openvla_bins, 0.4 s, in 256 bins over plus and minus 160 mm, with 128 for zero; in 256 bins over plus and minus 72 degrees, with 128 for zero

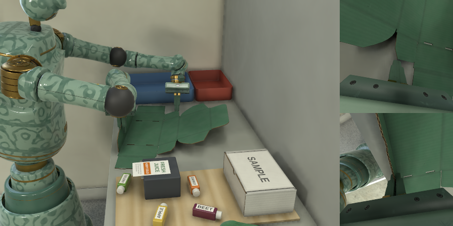R -187 66 1436, 2 90 44, 100 1 -7, 2. L 33 -19 1681, -3 100 -4, -100 -3 7, 0. Base. Camera 714, -1 -91 -42

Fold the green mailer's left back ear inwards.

128 128 128 128 128 128 0 119 121 110 130 128 127 0 128 128 128
